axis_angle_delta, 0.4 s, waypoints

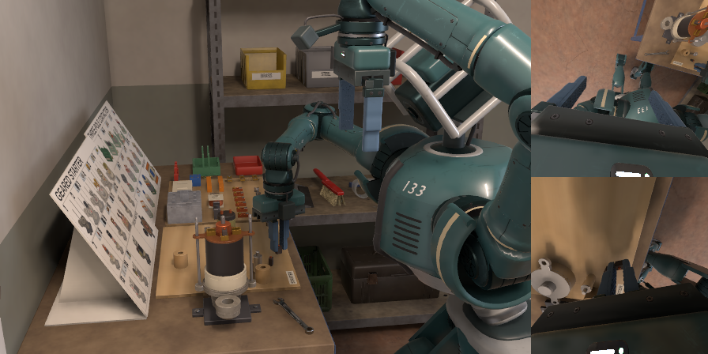R 305 -255 45, 1 0 -100, -93 -37 -1, 13. L 263 187 417, 0 0 -100, 0 -100 0, 110. Base. Camera 502 987 625, -13 -94 -32, -99 14 -1

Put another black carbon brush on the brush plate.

right position: 0.0 -0.5 -0.4; rotation: 0.00 0.01 -1.00 15.1; gripper: 0.9
left position: 0.0 0.0 0.0
base: 0.0 0.0 0.0
